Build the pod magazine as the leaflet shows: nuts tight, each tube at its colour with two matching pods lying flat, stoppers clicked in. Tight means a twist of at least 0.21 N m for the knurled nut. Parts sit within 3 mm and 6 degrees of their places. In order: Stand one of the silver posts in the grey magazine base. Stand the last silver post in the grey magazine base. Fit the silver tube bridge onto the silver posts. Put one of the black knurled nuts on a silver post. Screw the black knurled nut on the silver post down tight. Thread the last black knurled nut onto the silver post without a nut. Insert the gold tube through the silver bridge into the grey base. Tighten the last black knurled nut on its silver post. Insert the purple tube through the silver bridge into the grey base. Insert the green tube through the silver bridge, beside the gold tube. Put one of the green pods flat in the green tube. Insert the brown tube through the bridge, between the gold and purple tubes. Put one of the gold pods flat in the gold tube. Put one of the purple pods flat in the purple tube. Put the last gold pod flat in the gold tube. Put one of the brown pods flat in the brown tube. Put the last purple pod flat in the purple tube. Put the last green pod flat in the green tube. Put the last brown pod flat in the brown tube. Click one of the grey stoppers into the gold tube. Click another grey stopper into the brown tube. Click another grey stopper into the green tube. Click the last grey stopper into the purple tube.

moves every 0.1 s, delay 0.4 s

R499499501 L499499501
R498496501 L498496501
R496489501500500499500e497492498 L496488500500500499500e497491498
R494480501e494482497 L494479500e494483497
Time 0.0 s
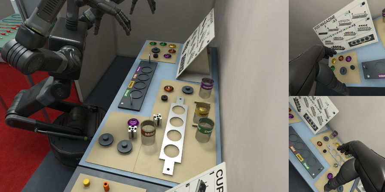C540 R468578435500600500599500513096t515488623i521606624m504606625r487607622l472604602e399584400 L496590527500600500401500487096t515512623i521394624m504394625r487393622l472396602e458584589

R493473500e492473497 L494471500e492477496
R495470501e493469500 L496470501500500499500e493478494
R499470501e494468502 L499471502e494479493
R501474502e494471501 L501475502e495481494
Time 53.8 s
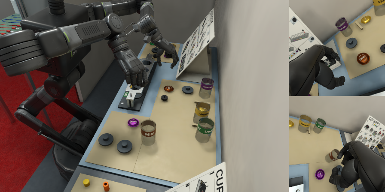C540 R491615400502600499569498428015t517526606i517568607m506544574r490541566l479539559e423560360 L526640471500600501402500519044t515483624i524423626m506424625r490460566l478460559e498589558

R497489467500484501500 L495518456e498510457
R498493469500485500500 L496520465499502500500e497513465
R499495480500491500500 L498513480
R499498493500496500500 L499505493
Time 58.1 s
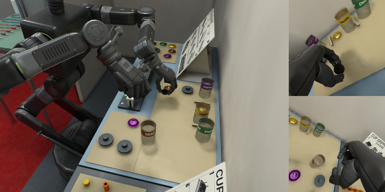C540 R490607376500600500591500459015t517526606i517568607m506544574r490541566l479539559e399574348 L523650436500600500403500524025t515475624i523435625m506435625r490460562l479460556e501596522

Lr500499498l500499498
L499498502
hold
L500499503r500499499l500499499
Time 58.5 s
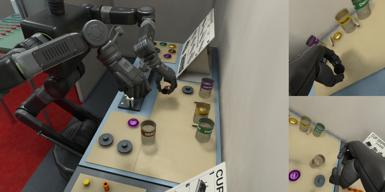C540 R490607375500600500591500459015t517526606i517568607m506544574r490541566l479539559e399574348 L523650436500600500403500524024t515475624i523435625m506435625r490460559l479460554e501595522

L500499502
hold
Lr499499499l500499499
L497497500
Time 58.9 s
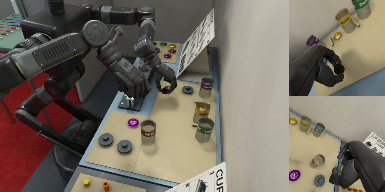C540 R490607375500600500591500459015t517526606i517568607m506544574r490541566l479539559e399574348 L523650436500600500403500524024t515475624i523435625m506435625r490459558l478459552e501595522

L488486498
L476474494
L464473490
L457480488e495487480
L454487487t500486497i499507498m500508497r500499499
L454489487500500499500
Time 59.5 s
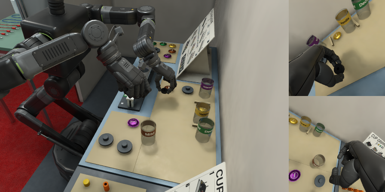C540 R490607375500600500591500459015t517526606i517568607m506544574r490541566l479539559e399574348 L521648436500600500403500524024t515475624i523435625m506435625r490458556l478458551e501595522

R499499502 L455492488
L457494489
L462500490t501485496e491498475
L469506492
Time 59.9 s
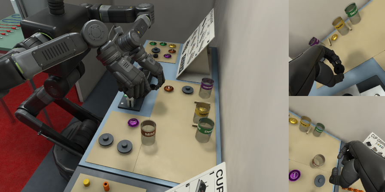C540 R490607375500600500591500459015t517526606i517568607m506544574r490541566l479539559e399574348 L506640431500600500403500524024t515475624i523435625m506435625r490458556l478458551e499590515

L482505496
L492502499m500509497
hold
hold
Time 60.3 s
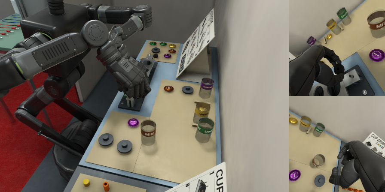C540 R489607376500600500591500459015t517526606i517568607m506544574r490541566l479539559e399574348 L489638426501600499403501524024t514475624i523436625m506435625r490457556l478458551e496589505

hold
L499501501
L499504501
L499505501
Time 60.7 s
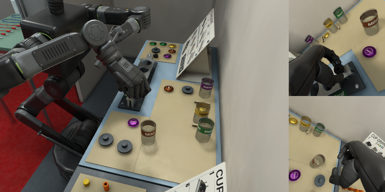C540 R490607376500600500591500459015t517526606i517568607m506544574r490541566l479539559e399574348 L484640424501600500403501524024t514475624i523436625m506435626r490457556l478458551e495589502

L499504501
L499504501
L499506501
L499506501500500499500
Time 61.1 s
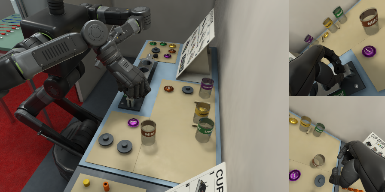C540 R490607376500600500591500459015t517526606i517568607m506544574r490541566l479539559e399574348 L484641424501600500403501524024t514475624i523436625m506435626r490457556l478458551e495590502

L500505501
hold
L500501502t502483496
hold
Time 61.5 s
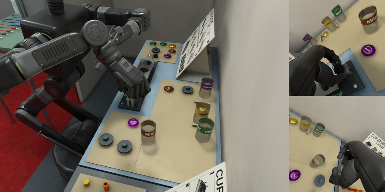C540 R490607376500600500591500459015t517526606i517568607m506544574r490541566l479539559e399574348 L484644424501600500403501524024t514475624i523436625m506436626r490457556l478458551e495591502

hold
Rt500499502i500501503
Rt500494509i500509511m499501511
Rt500481517i500523517m498509532
Rt499470515i504531513m499538547
Rt498469508i506524506m501560538
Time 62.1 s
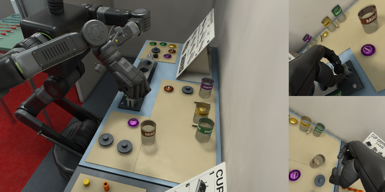C540 R489607376500600500591500459015t517526606i517568607m506544574r490541566l479539559e399574348 L484644424502600500403502525024t515475624i523436625m506436625r490457556l478458551e495592501

Rt499481501m502547519
Rt499491499i504506499m502528502
Rt499497499m500511499
hold
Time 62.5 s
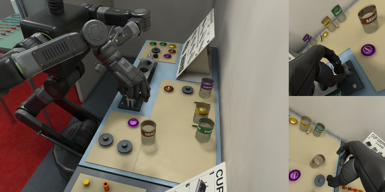C540 R489607376500600500591500459063t517502624i519597625m504563616r490541566l479539559e399574348 L484644424502600500403502525024t515475624i523436625m506436625r490457556l478458551e495592501

Rm500503500
Rt500506501i500494501m500492500 Lt501491498i500503499m500505498
Rt500511501i500489501m500488500 Lt500499500i500501500m500501500
Rt500516501i500488501m500488500 Lt500501500i500499500m500499500
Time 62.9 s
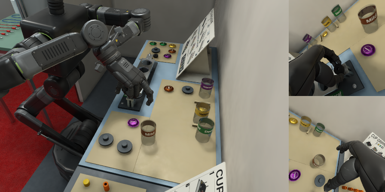C540 R489607376500600500591500459096t515488623i524606624m506605625r490541566l479539559e399574348 L484644424502600500403502525024t515475624i523436625m506436625r490457556l478458551e495592501

Rt500513500i500488500m500488500 Lt500502500i500498500m500498500
Rt500512500i500489500m500488500 Lt500502500i500497500m500497500
Rt500513500i500489500m500488500 Lt500502500i500497500m500497500
Rt500507500i500489500m500488500 Lt500507500i500491500m500490500r500501504l501502502
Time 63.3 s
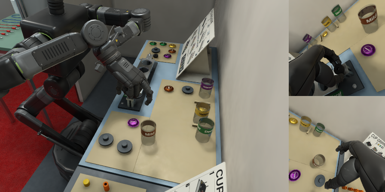C540 R490607376500600500591500459086t515496624i524597626m506597625r490541566l479539559e399574348 L484644424502600500403502525025t515476624i524436625m507435626r490457556l478458551e495592501

Rt500505500i500495500m500495500 Li500491500l500501502
Rt500503500i500495500m500496500 L501488506500499500500t501503500r500502507l500501504
Ri500497500 L503470514500497500500r500501504l500501503e502481509
Rt500503500m500498500 L507463527500493500500r500500502l501502505e503463519
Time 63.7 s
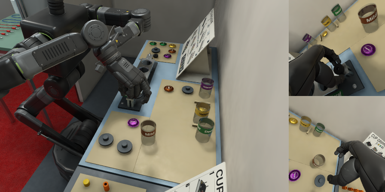C540 R490607376500600500591500459056t515512624i524583626m506582625r490541566l479539559e399574348 L484645424502600500403502524031t514479624i524432625m507432626r490457556l478458551e495592501

Rt501516498i499491499m500491498r500500498l500501498 L510472541500489500500r500500502l501501504e503457528
Rt500503500i500498500m500498500r500499500l501500500 L514486551500487500500l501501504e506469538
Rt500498500i500501500m500501500r500500501l500500501 L515495555500486501500r500500502e505478540
R499504510500496500500 L516500556500485501500r500500502e504481543
